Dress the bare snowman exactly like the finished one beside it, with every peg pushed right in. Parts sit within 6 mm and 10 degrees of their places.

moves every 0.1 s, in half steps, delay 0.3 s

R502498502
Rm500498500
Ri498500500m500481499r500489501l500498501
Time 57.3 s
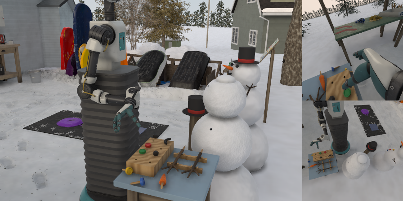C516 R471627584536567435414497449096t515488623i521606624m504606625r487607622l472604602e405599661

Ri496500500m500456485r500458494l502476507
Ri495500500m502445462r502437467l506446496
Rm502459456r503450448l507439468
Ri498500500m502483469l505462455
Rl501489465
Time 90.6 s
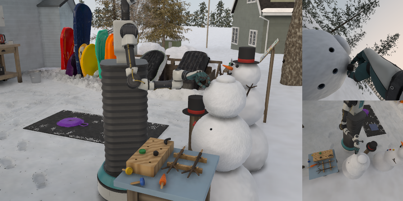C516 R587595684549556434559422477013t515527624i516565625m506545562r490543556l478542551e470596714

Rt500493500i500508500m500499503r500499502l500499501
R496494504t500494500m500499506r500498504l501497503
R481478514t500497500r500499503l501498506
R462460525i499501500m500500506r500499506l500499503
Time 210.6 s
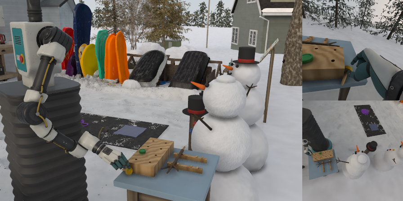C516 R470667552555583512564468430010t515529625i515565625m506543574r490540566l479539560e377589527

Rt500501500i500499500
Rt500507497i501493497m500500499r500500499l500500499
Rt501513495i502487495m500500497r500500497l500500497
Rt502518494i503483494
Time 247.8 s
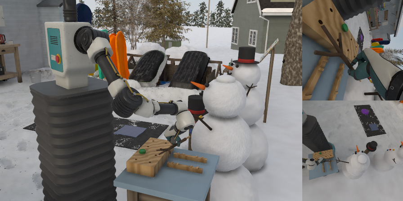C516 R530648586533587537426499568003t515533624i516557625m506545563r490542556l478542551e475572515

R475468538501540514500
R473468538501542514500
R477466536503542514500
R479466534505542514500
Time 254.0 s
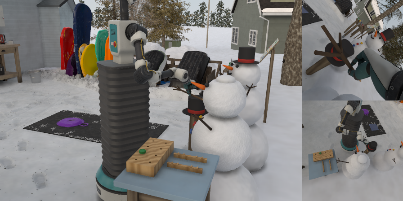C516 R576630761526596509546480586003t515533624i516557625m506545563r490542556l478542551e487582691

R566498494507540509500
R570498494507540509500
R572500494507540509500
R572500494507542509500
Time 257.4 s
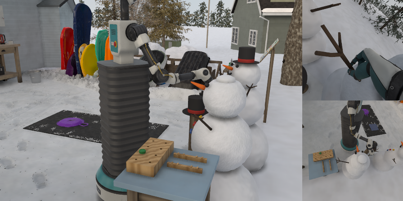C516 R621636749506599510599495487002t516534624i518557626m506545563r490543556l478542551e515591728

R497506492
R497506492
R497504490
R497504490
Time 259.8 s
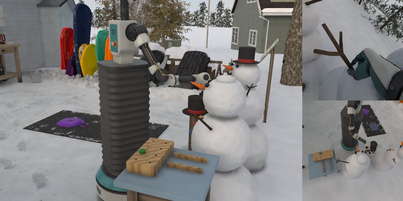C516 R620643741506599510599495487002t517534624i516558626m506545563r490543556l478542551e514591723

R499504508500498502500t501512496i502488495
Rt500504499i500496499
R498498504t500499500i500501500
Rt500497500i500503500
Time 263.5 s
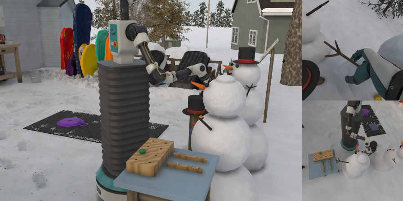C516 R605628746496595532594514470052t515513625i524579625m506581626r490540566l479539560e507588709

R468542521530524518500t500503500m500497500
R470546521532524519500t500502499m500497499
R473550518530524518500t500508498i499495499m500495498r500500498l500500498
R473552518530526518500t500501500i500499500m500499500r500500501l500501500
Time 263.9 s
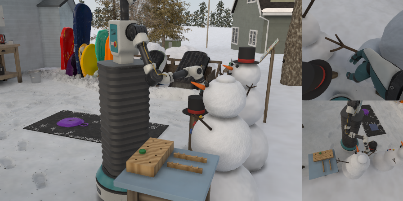C516 R596635752493584554584534458033t515522625i524570626m506571626r490540566l479539560e502589708

R473552518530526518500i500501500r500500501l500500501
R473552518530526518500m500502501l500500501
R473554518530524518500i500501500
R473552518530524518500
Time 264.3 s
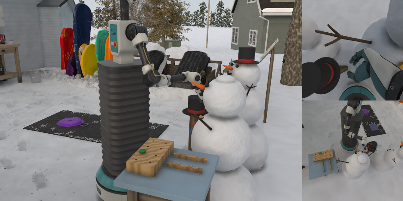C516 R592644756494572569573550454027t515526624i523568625m506568625r490540566l479539559e498591708

R472552521530526518500
R472552521527526516500
R470552521527526516500
R470552521528526518500
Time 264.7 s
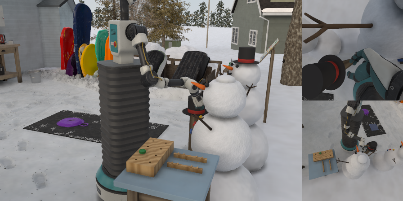C516 R587655760500554584556570456030t515524624i524569625m506569625r490540566l479539560e495593710

R470550521528528518500
R472548523528528518500
R472546523528528518500
R472546523527526516500
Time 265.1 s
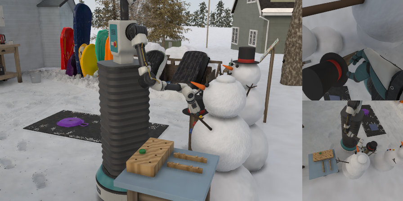C516 R582664764509540591542582461030t515524624i524569625m506569625r490540566l479539560e492595714

R472544523527528516500
R472540523528528518500
R474536522528528518500
R476532520526528518500
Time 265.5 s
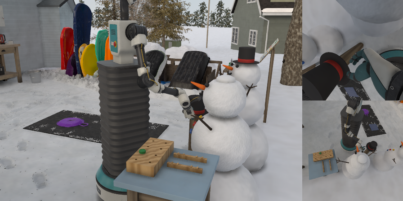C516 R577673768523523595526592471030t515524624i524569625m506569625r490540566l479539560e490597718

R480526520525528516500
R483520517523526516500
R489514515521524514500
R493508511517518511500
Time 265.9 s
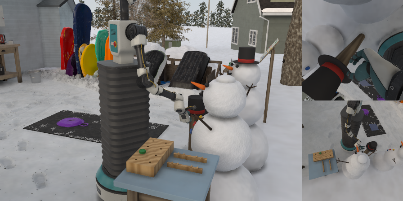C516 R573680772539510592511598485030t515524624i524569625m506569625r490540566l479539560e489598722

R495504508511512507500
R496500504504506504500
hold
hold
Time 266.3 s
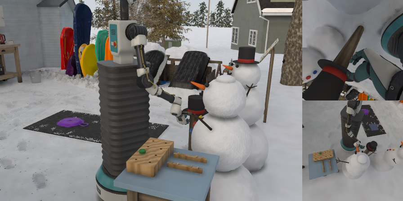C516 R572683774552501585501600499030t515524624i524569625m506569625r490540566l479539560e489599724

R500498502
hold
hold
R510496519
R521496536
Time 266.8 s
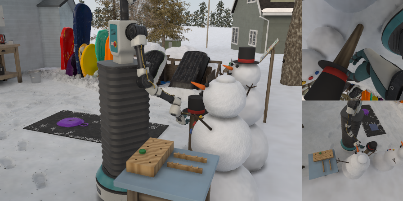C516 R571683774553501585500600499030t515524624i524569625m506569625r490540566l479539560e489599724

R528494548
R528496546
R521496538
R516496527500500502500t500505500i500495500m500495500
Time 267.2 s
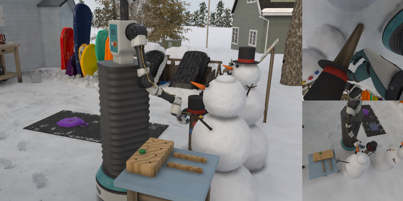C516 R575683780553501585500600499030t515524624i524569625m506569625r490540566l479539560e491599729

R507496515
R503498510t500505500i500495500m500495500
R501498506t500505500i500495500m500495500
Rt500504500i500495500m500495500
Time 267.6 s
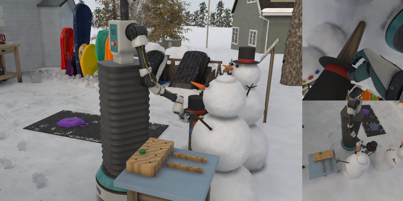C516 R578682785553501585499600499025t515526624i524567625m506567625r490540566l479539560e495599733

Rt500504500i500495500m500495500
Rt500504500i500495500m500495500
Rt500505500i500495500m500495500
Rt500505500i500494500m500494500
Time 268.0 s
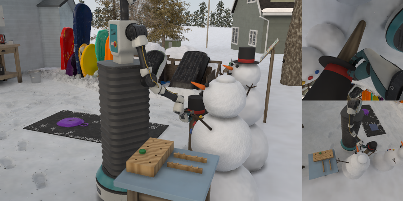C516 R579682786553501585499600499013t515532624i524561625m506561625r490540566l479539560e495599734

Rt500505500i500494500m500494500
Rt500505500i500495500m500495500
Rt500507498i499496499m500497498r500500499
Rt502518493i497492496m499492495r500500497l500500498
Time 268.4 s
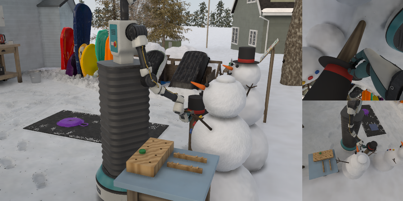C516 R578682786553501585499600499002t515537625i524555626m506555626r490540566l479539560e495599734

Rt503529486i496487493m498487491l501500497
Rt504530484i496485492m498486491r500500497
Rt504530485i497484493m500485492r500500497l501501497
Rr500500497
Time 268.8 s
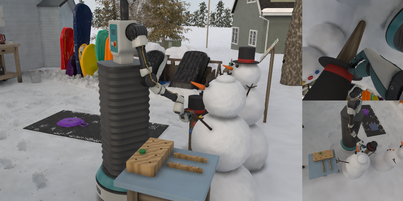C516 R578682786553501585499600499000t515539624i523553626m505553625r490540564l479539558e495599734

R500484502502500498500r500500497l500500498
R500456502504500498500r500500497l500500498
R500430502506500495500
R498416502508500495500r500501497l500501498
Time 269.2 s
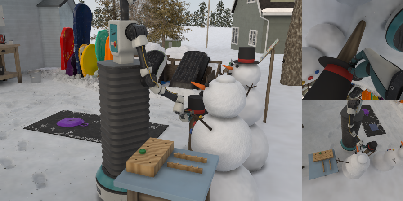C516 R578682786553501585499600499000t516539624i525552625m509553625r490540561l479540555e495599734

R498412502509500493500
R498412502509500493500i495488494l500501498
R500414504509502493500
R500412504510502495500r499501499l500501499
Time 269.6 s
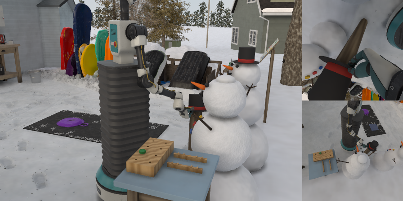C516 R579670786553497585501600503000t516538624i525551625m509553625r490540558l479540553e486600727

R500412504510500495500
R498412502509500493500
R504412502509498493500t504532484m496485491r500502499
R512408499508496495500
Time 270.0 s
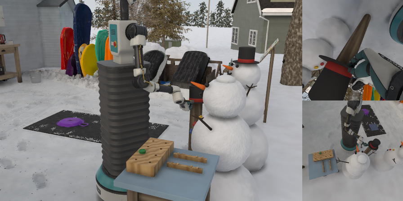C516 R579653786554491584505600508000t516538624i525551625m509553625r490541556l478542551e480598720

R528402496508492497500
R545396492506492497500
R561392489504492498500i495487494m500486493
R569396484502492498500
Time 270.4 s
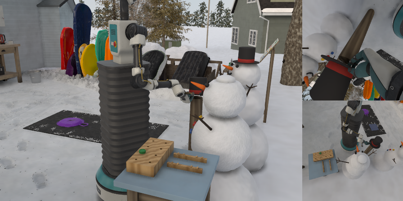C516 R581634785551485585507599514000t516538624i525552625m505552625r490543556l478542551e480596713

R573400480
R574404476502496498500
R574402472502496498500
R574404470
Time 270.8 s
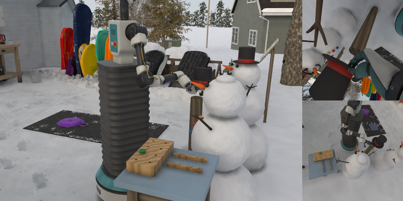C516 R593614782547483587507599515000t516538624i522552625m507552625r490543556l478542551e495589702

R573404468
R573406466
R571406462
R569404460
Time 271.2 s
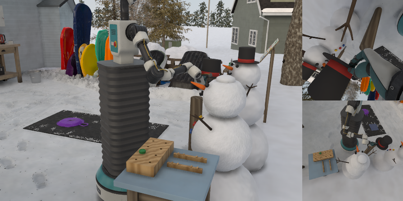C516 R606598776545482588508598516000t516538624i522552625m507552625r490543556l478542551e510577694

R567404458
R564402454500502500500
R560406451
R558414447
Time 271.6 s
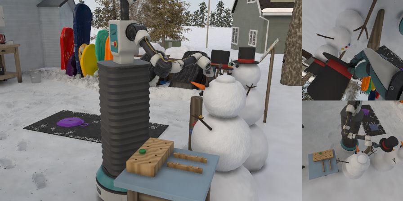C516 R620581769545483588507598516000t516538624i522552625m507552625r490543556l478542551e522565691

R552434449
R546458452502502498500
R533478465
R517492483t502532484
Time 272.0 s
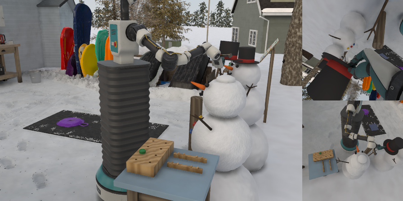C516 R632564758546483587507599515000t516538624i522552625m507552625r490543556l478542551e530556692

hold
hold
R496494502
hold
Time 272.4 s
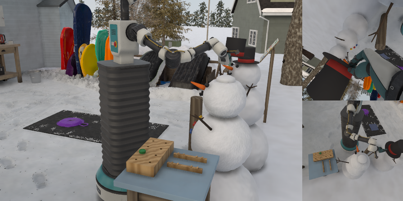C516 R638561752546482587508598516000t516538624i522552625m507552625r490543556l478542551e533555694

hold
hold
R496494500
Ri498487495m497486492
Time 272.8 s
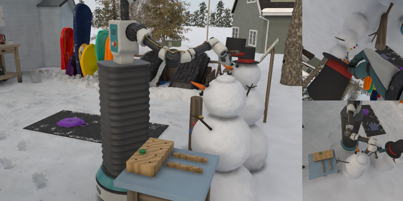C516 R638561752546482587508598516000t516538624i522552625m507552625r490543556l478542551e533555694

hold
hold
Rt502532484i498488495m496484491
hold
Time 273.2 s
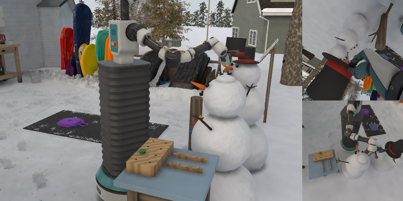C516 R638560752546482587508598516000t516538624i523552625m509552625r490543556l478542551e533555693

R496496502 B498500493
Rm499487492 B493500478
B488501462
B484501448
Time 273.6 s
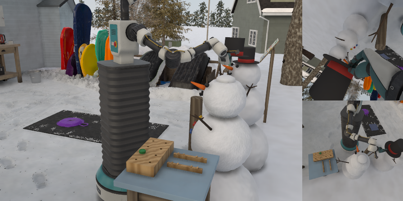C516 R638561750548483586508598516000t515538624i523552626m505552625r490543556l478542551e532555693

B481502437
B479502431
B479502430
B480501433
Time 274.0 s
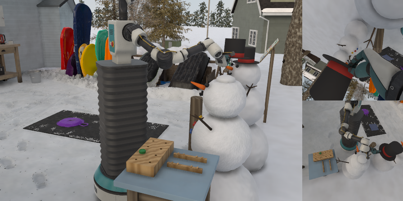C516 R623560717561482577511598514000t515539624i523552626m506552625r490543556l478542551e512554679

B482501439
B485501450
B489501465
B494501482
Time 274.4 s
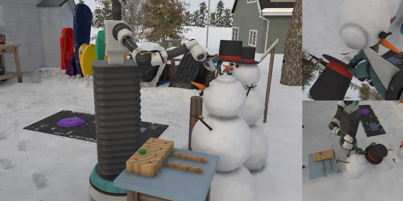C516 R599560683574482564513598512000t515539624i523552626m506552625r490543556l478542551e483555667

hold
hold
hold
hold
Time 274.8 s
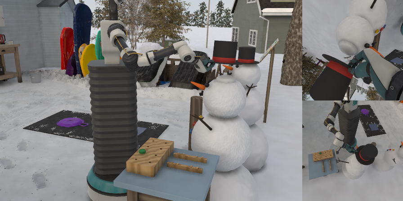C516 R592560675577482561514598511000t515539624i523552626m506552625r490543556l478542551e472555664

hold
hold
hold
hold
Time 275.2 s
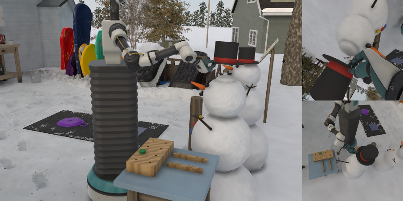C516 R593561675577482561513598511000t515539624i523552626m506552625r490543556l478542551e473555664

hold
R509510485
R516522471500500498500
R517536468502500496500
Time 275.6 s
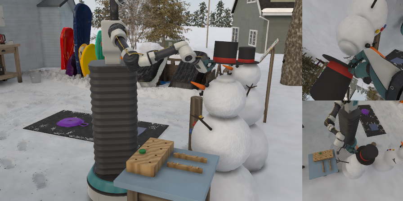C516 R593560675577482561513598511000t515539624i523552626m506552625r490543556l478542551e473555664

R514538479
R507526491
hold
hold
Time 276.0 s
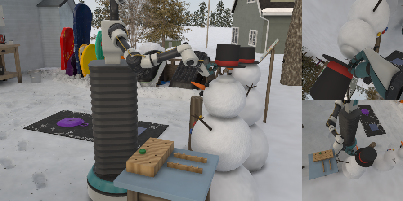C516 R596567670577481561515598512000t515539624i523552626m506552625r490543556l478542551e478557668

hold
hold
R496510502502500498500
R496524504504500498500
